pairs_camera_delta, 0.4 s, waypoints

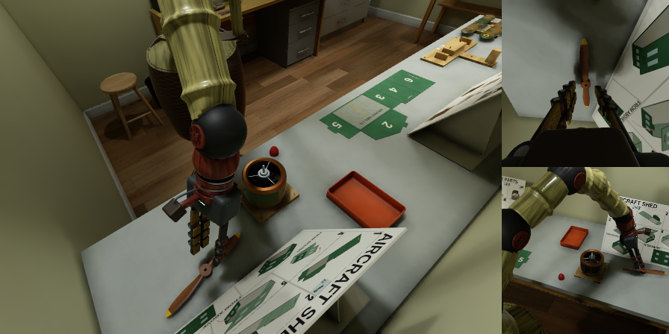R -89 175 504, -15 82 55, 77 45 -46, 41. Base. Camera 567, -7 -64 -77

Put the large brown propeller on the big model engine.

position x=-11 y=+46 z=+25 rotation rx=-0.1 ry=+0.0 rz=+0.0 | base forward=+0 left=+0 turn_left=+0.0
